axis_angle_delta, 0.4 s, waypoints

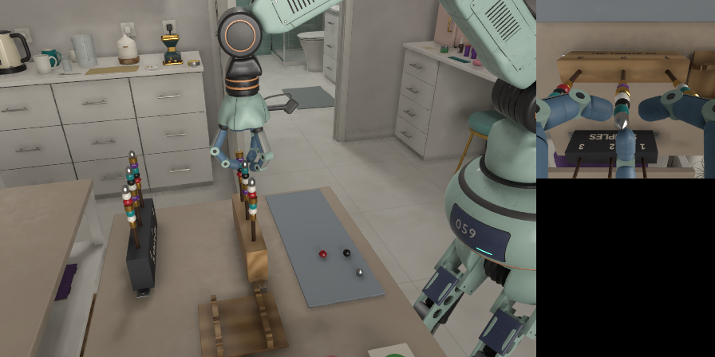R 519 -200 196, 0 0 -100, 73 68 0, 26, tips 0 -21 132, 18 11 132, -18 10 133. Base. Camera 816 456 562, -41 -78 -48, -88 48 -3

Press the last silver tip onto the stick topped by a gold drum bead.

position: 0.2 -0.6 0.2; rotation: 0.33 0.58 -0.74 0.2; gripper: 2.7; thumb: 0.0 0.0 0.0; index: 0.1 0.0 0.0; middle: 0.0 0.0 -0.1
base: 0.0 0.0 0.0
